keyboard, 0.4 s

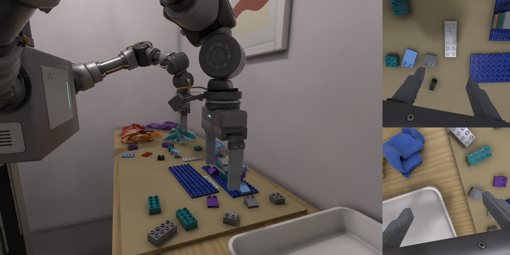R 57 164 386, 0 100 0, -25 0 97, 110. L -35 193 926, 0 100 0, 14 0 -99, 66. Base. Camera 361, 0 20 98, 100 1 0

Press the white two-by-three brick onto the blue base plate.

R> s1 B 0 0 -4.3
